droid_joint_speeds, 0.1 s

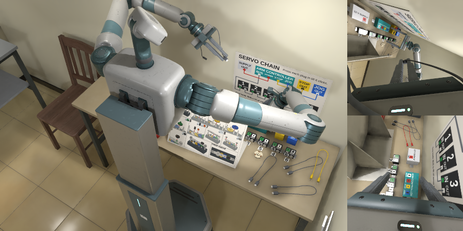R joints 49 63 -75 94 106 -55 -76, 528 -326 158, 0 57 -82, 100 0 0, 108. L joints 101 30 -106 116 116 -21 101, 505 -117 487, -6 -84 -54, 56 -48 68, 14. Torso joints 926. Base. Camera -663 -660 1528, 52 40 -75, 53 -84 -8

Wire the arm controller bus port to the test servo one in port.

[0.00, 0.00, 0.00, 0.00, 0.00, 0.00, 0.00, 0.16, 0.08, -0.02, -0.10, -0.01, 0.16, 0.07, 0.44, 1.00, 0.000, 0.000, 0.000, 0.00]
